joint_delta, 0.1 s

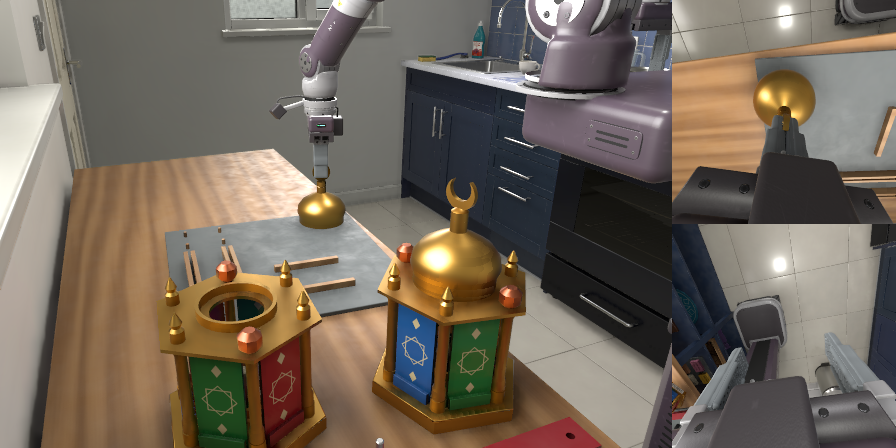R joints 13 2 18 125 0 34 -13, 330 -249 327, 0 0 -100, 0 -100 0, 94. L joints 18 63 19 54 0 43 -125, 551 347 122, 0 0 -100, -95 30 0, 5. Torso joints 857. Base. Camera -482 730 464, 85 -35 -39, -38 -93 0

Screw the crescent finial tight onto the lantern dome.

R499500499499500501501500 L499499506505496487372495 B500500500
